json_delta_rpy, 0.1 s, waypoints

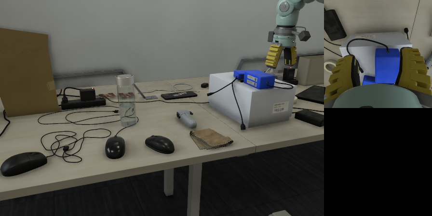R 422 -104 235, 0 0 -100, 0 100 0, 63. Camera -242 732 437, 82 -46 -35, -49 -87 0

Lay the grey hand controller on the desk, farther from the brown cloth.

{"arm": {"position": {"x": 48.6, "y": 87.4, "z": 0.0}, "rotation": {"roll": 0.2, "pitch": -0.2, "yaw": 0.0}, "grip": 0.71}}
